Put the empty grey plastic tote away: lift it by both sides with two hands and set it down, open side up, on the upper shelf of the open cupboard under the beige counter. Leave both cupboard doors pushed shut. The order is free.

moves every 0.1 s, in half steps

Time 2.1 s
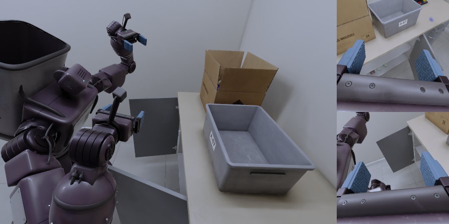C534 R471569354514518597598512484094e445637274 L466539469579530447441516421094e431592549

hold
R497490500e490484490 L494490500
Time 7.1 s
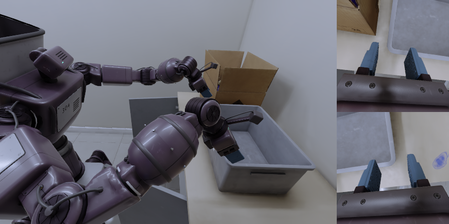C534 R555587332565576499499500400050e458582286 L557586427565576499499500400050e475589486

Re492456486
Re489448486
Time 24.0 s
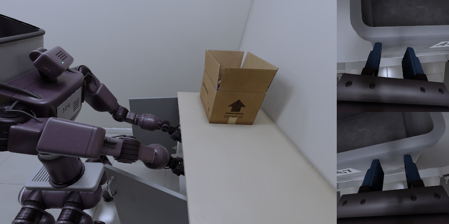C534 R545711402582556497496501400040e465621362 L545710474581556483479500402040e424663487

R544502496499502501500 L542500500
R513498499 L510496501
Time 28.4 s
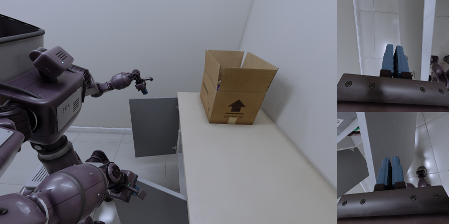C534 R476652336543588519476532408004e429558264 L462651552540592505489510401004e364641535

R503546506e518542501 L501548496
R510556524 L504560473500502500500
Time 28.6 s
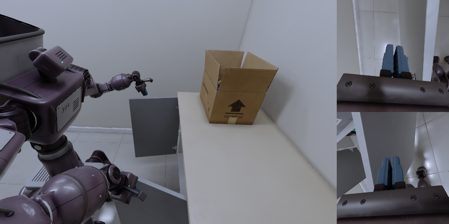C534 R476657336543588519476532408004e431561264 L462656552540592505489510401004e363642534

R520544545500502500500 L508548449500506500500e497530475
R528526568500504500500 L511530421500510500500e503530475
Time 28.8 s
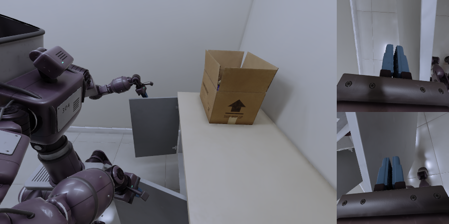C534 R478662340543588519475532409004e437566267 L463661547540592504487510401004e363645531

R534512576500508500500 L515514402500514500500
R537500576503512500500 L523502390500522500500
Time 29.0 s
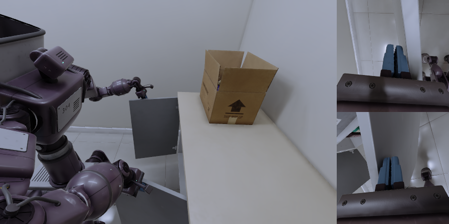C534 R481663347544588517473531409003e444570272 L464663538540591503483510402004e364647529

R538500572503514500500e561520558 L527502391501528501500
R540500565503514500500e555514558 L535502397501530499500
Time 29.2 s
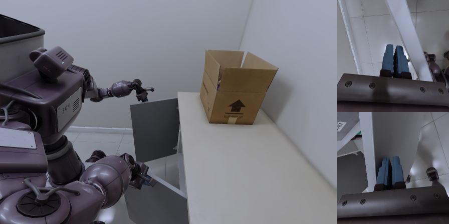C534 R485663355544588516468532411004e450572278 L467663526540592499474511404004e366648529

R541502558501514499500e550516555 L542504398501530496500
R542514551501514496500e542528551 L549516402499530490500
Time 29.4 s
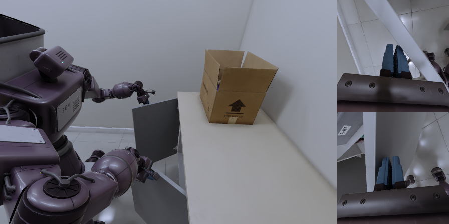C534 R489663361545588514464533413004e456573284 L471663516541591496464512407004e371650528

R547524549504514493500e538538549 L554528407496530484500
R545534545504514490500 L558540417494528477500
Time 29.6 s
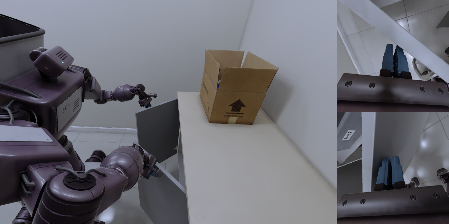C534 R493666366548587513460534415004e460577289 L477666507545589491455513412004e375653526

R547538541504512490500 L562548421493526473500
R545540534503512489500 L565552429490524470500e518538450
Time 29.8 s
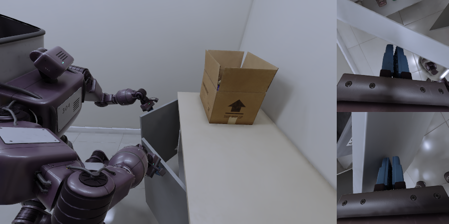C534 R498670370551585512458537417004e463583293 L483671498551585484448516416004e378656522

R545540531504512487500 L566552436489522469500
R545544528503510486500e516552541 L568554443489522469500
